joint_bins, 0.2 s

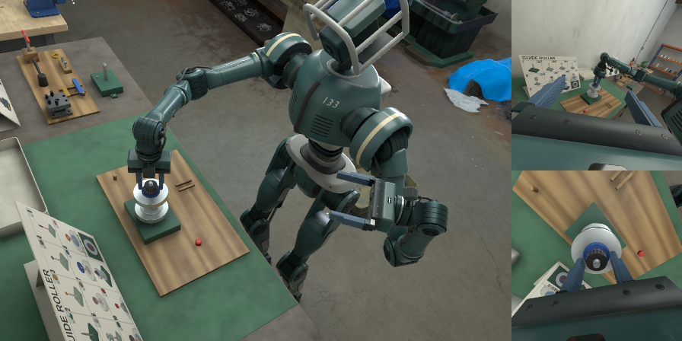R joints 78 15 -68 60 -110 100 161, 585 -113 177, 0 0 -100, -86 50 0, 46. L joints 5 39 54 132 -65 83 -15, 328 307 423, 62 -78 -7, -78 -62 6, 110. Torso joints 481. Base. Camera 918 606 1095, -50 -48 -72, -79 59 15

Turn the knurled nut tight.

131 129 122 128 134 125 50 107 128 128 128 128 128 128 128 255 128 128 128 128
